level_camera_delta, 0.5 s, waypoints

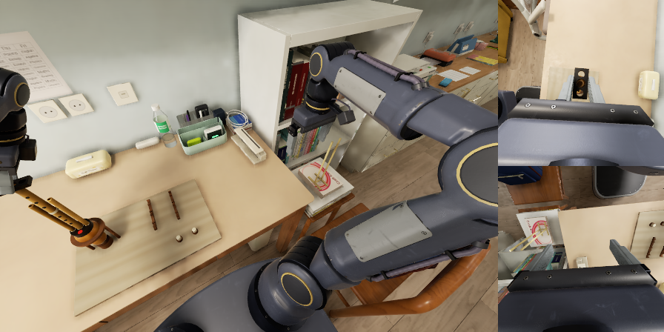R 169 377 412, 0 100 0, -87 0 -49, 110. L -527 338 243, -46 85 -27, -50 0 86, 27. Base. Camera 1479, 0 76 65, 100 0 0

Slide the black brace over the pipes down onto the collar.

R500500500 L500552500500500500473 B500500500
